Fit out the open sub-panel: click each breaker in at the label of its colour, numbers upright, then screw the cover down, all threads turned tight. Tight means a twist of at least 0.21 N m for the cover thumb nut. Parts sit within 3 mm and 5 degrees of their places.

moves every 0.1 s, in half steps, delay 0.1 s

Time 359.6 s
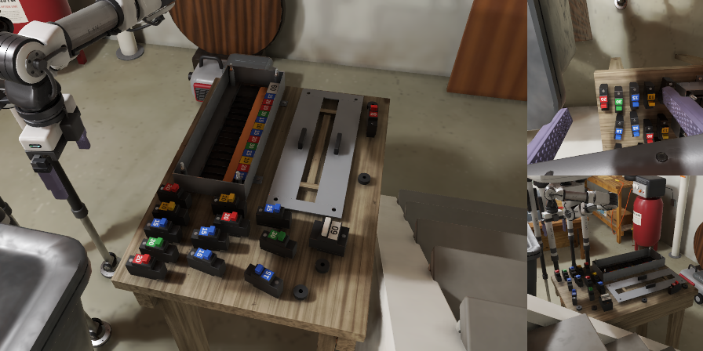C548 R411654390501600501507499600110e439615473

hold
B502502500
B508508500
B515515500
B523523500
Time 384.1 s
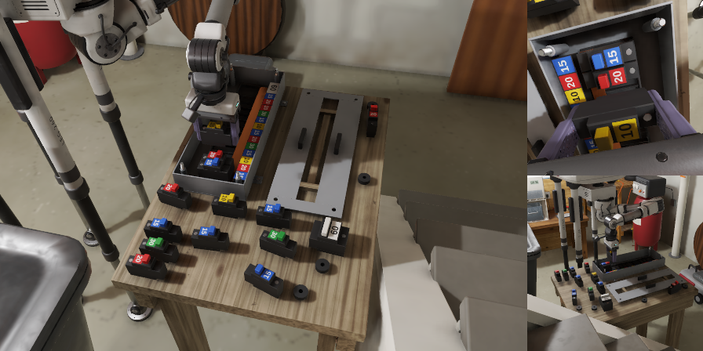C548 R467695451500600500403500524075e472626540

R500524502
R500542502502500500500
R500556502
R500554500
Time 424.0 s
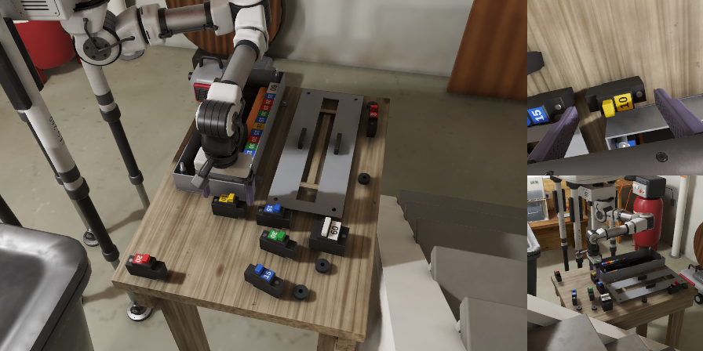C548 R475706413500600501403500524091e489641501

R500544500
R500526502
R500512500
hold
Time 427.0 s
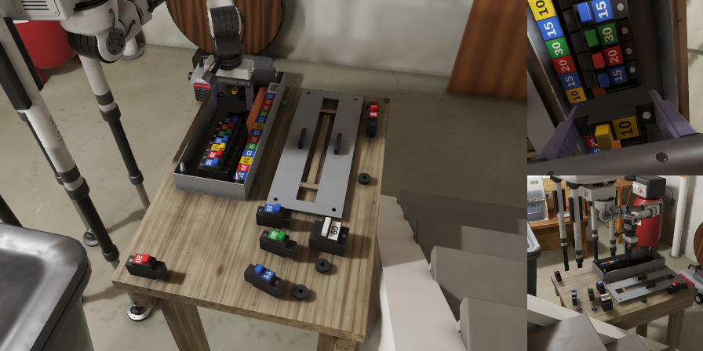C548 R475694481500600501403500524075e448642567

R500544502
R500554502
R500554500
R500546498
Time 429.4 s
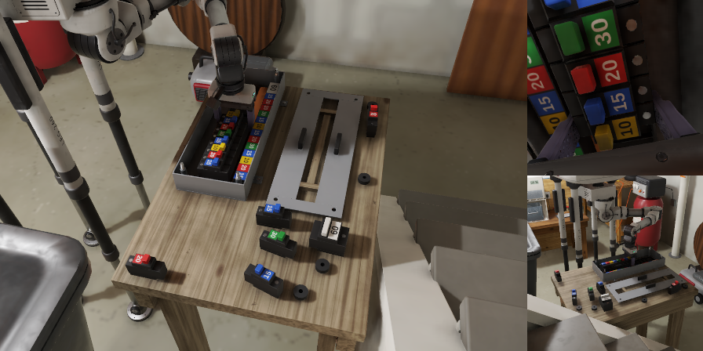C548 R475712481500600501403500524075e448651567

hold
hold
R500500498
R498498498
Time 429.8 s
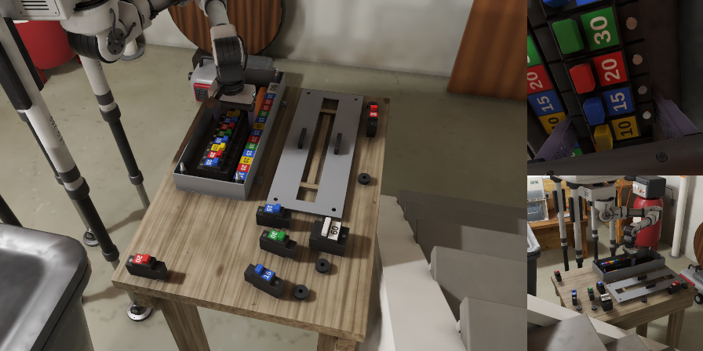C548 R475713482500600501403500524079e448651567

R500494500
R500484500
R500470500
R500442500
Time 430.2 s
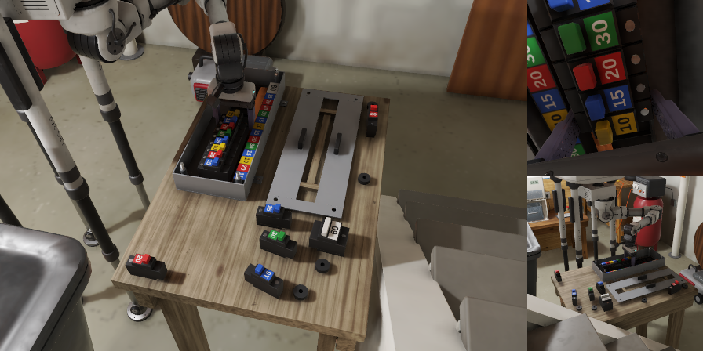C548 R475710481500600501403500524079e448650567

R503422492502500500503
R515432453
R528458411500500500504
R538482384e608488402
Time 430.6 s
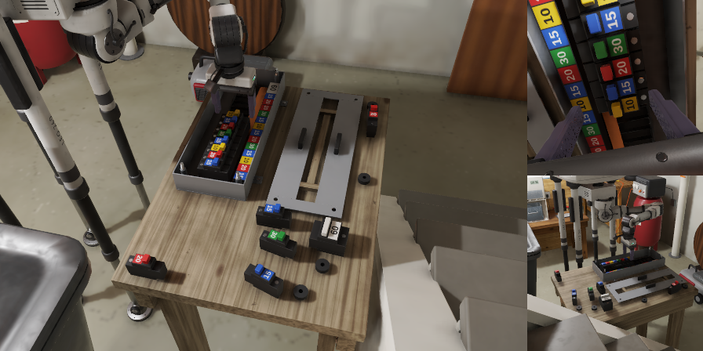C548 R478696472501600502403500524084e459641559

R540496378
R540500378
R540500378498500500505
R542500376
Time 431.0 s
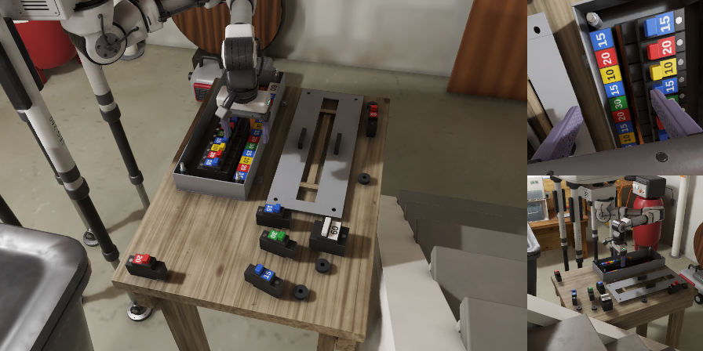C548 R486695445500600501403500524088e478639534

R542502378
R542502378
R540500380498502498503
R537500391
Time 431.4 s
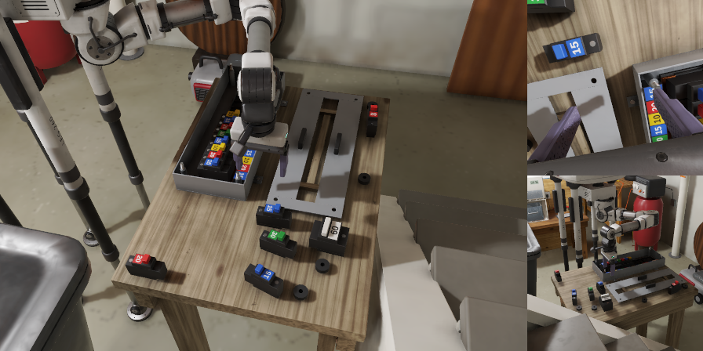C548 R494695422500600501403499525092e486639514

R533504409
R521514444
R511522477
R505516494
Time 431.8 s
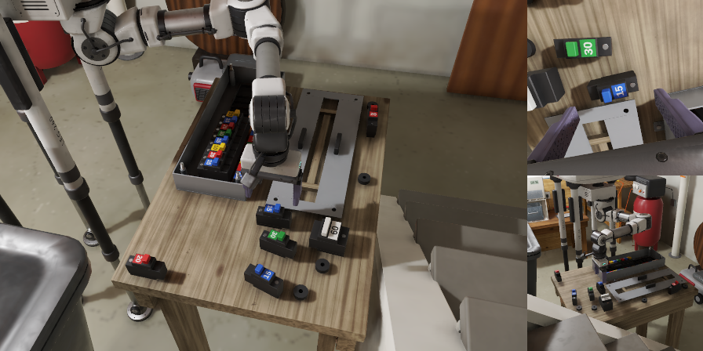C548 R499696405500600501403500525091e489639495

hold
R500502500
hold
R502502502
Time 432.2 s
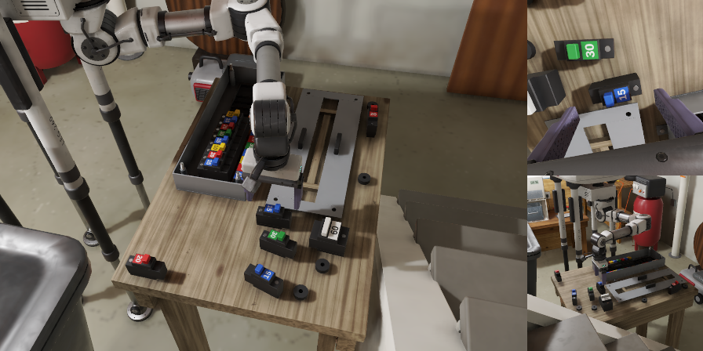C548 R499698405501600501403500525091e489640494

R502508502
R500520500
R500538500
R500554502e502534502
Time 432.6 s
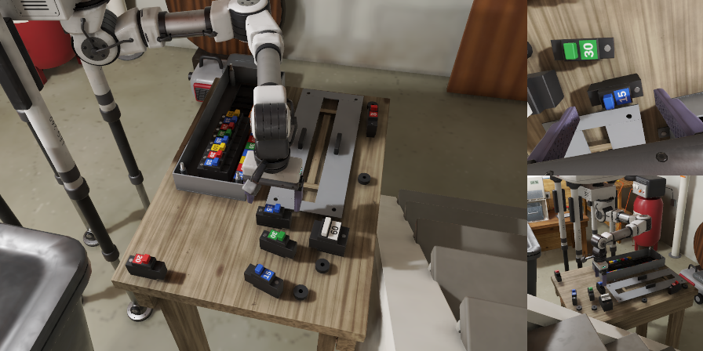C548 R500701405500600500403500525091e489641494

R500562502
R500560500500500500474
R500544500
R500528500
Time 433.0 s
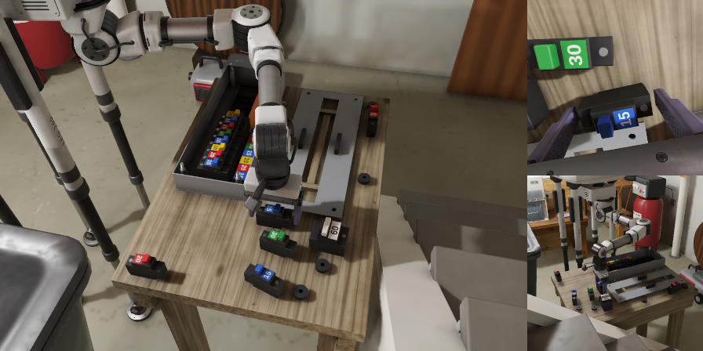C548 R500714405500600501403500525091e490648494

R500514500
hold
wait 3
R500492500
R500474500
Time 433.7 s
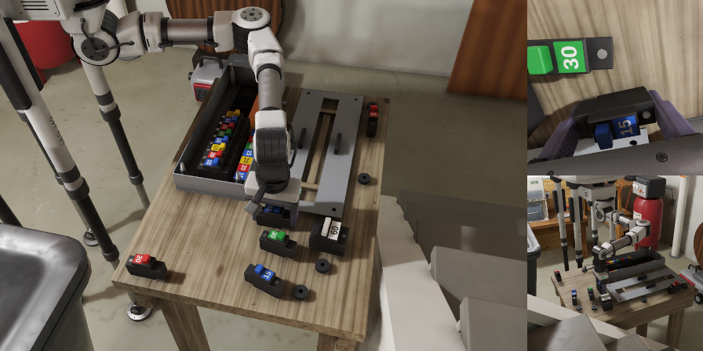C548 R500715405500600501403500525075e490650494

R500440500
R498414504
R494398517
R489402541
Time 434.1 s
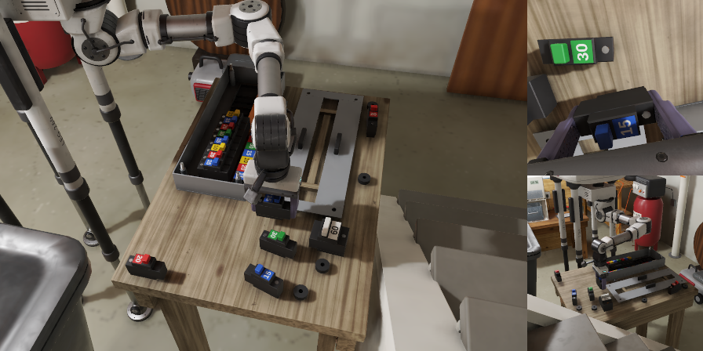C548 R499704406501600500403500525075e489644495

R479438578
R470478607e482496605
R466498621
R464500623
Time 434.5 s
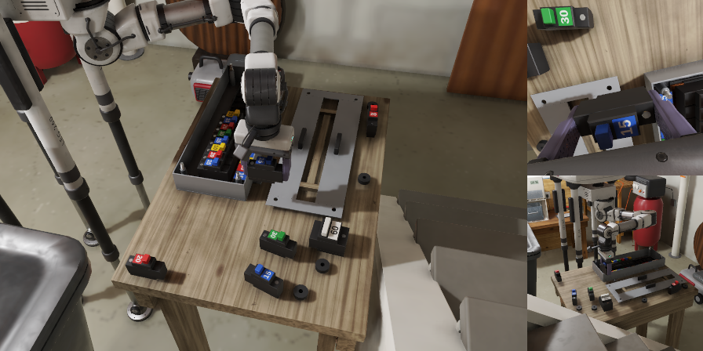C548 R495690421501600500403501525075e487637511

R464500623502498502500
R464500623
R466502625
R466502625
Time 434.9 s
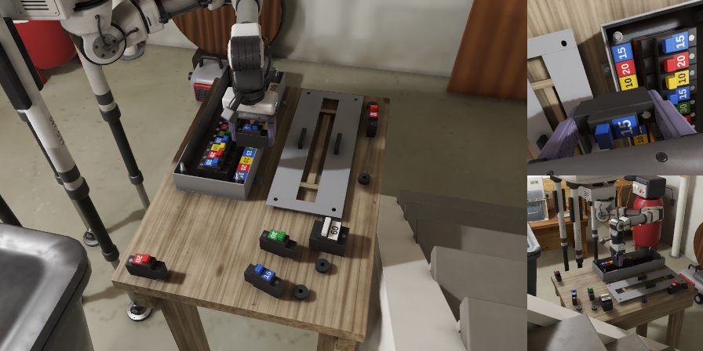C548 R488690448501600501403501524075e477638537

R464500623e407520610
R464500621
R469502609
R473506592
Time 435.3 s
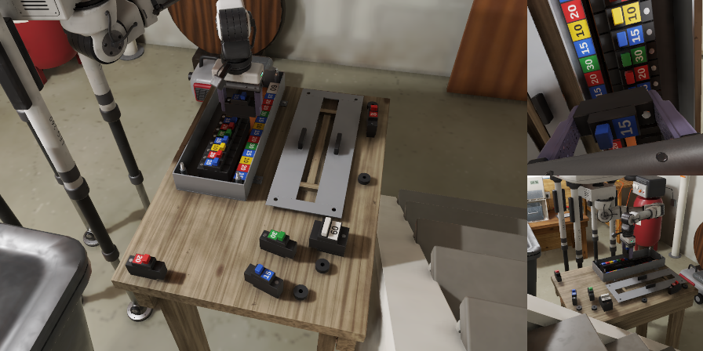C548 R480690474501600501403501524075e457641561

R483516556
R496522522500500500500
R502516504
R500506500
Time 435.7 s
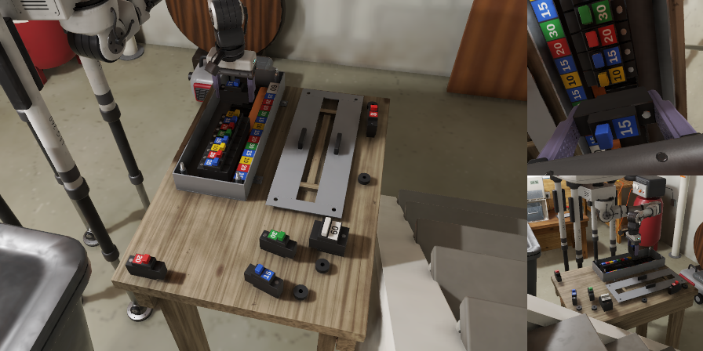C548 R476693487500600501403500524075e443644570

hold
hold
R502512500
R500526502
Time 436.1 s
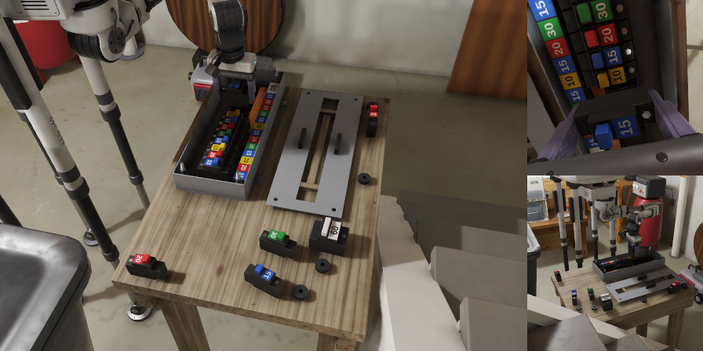C548 R476694487500600501403500524075e443645570

R500542502
R500554502
R500554500
R500546498
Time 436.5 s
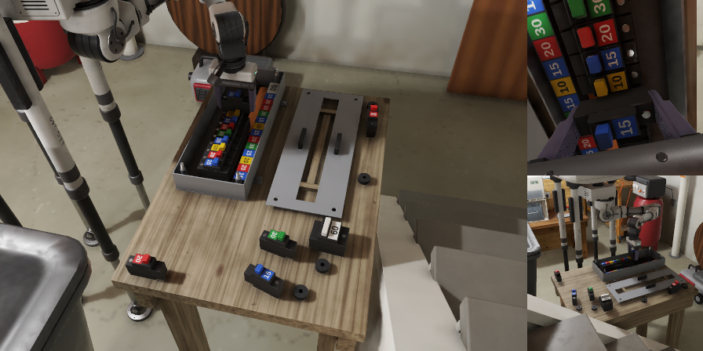C548 R476704488500600501403500524075e442650571

R498536498
R498528500
R500524500
R500524500502498500500
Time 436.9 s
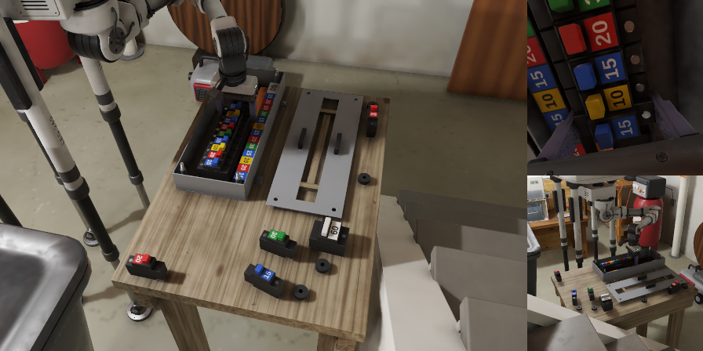C548 R476711487500600501403500524076e442653571

R500526500e502518498
R500530500
R500532500
R500530500
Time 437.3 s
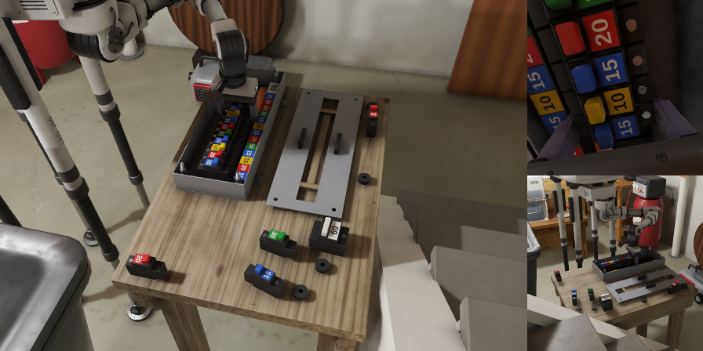C548 R476712487501600501403501524075e442655570

R500528500
R500522500
R500514500
R498504500
R498502500
R498500500
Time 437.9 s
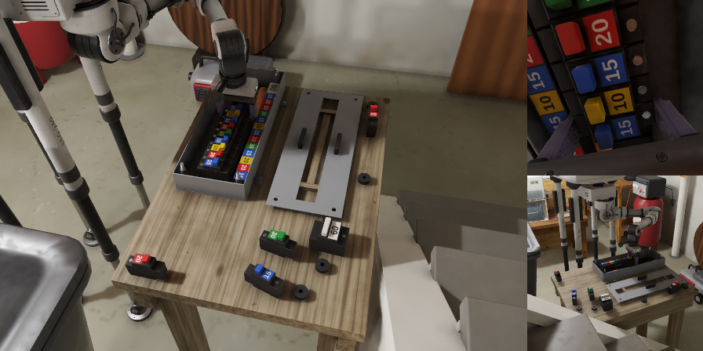C548 R476712487501600501403501524075e442654571

hold
hold
R500500500502500500510
R500502500502500500504
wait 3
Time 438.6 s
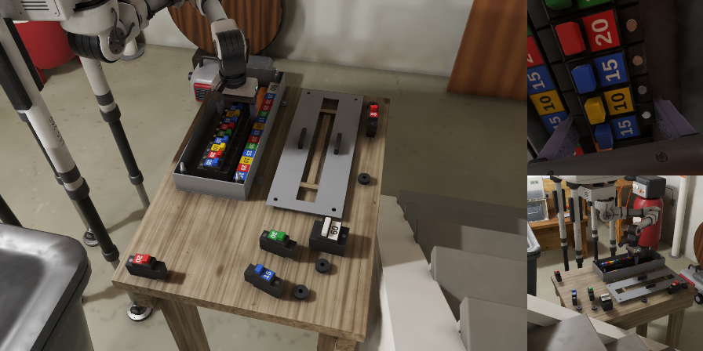C548 R476712487501600501403500524079e442654571

hold
R500498500
R500494500
R500486500
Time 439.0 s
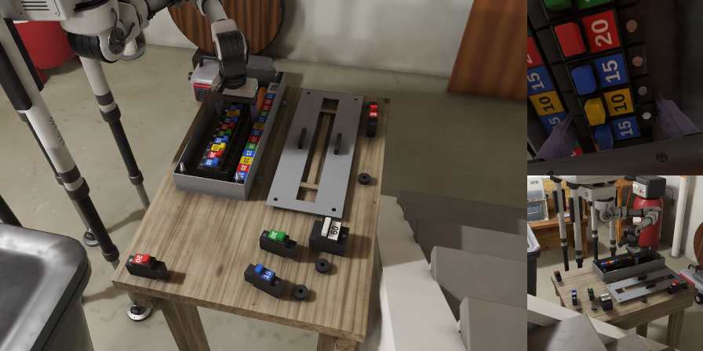C548 R476712487501600501403500524079e442654570

R500472500
R500446500
R501424492
R511434455498502500500
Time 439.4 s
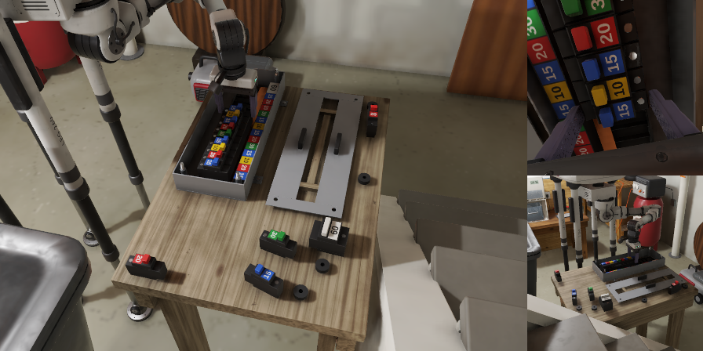C548 R476703487501600502403500524079e443650570

R522456416500504500503
R529480391500506502500
R530494381500506500505e608490404
R530500381500506500500e599498393
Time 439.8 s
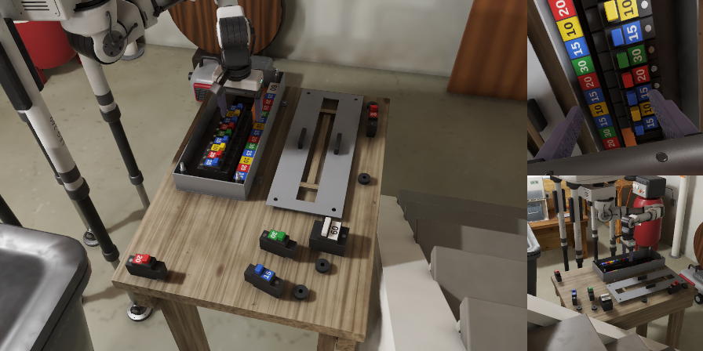C548 R482695465500600502404500528084e465643553

R532500379498508500500
R532500379498508500500
R530502381498506500503
R530500381498506498500
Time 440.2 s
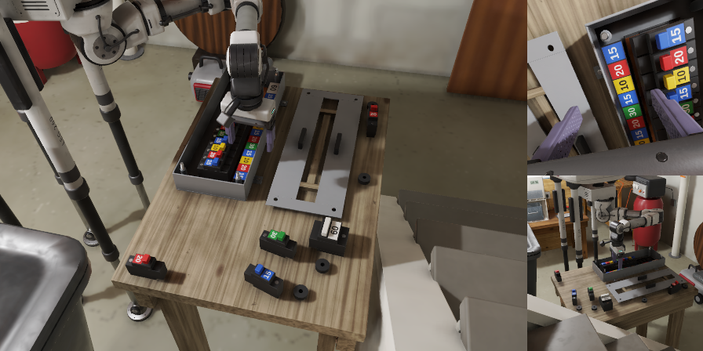C548 R488695442500600501405499533088e478642534

R532500379500508498500
R532502379500508500500
R532502381498506500503
R534500381498506498500
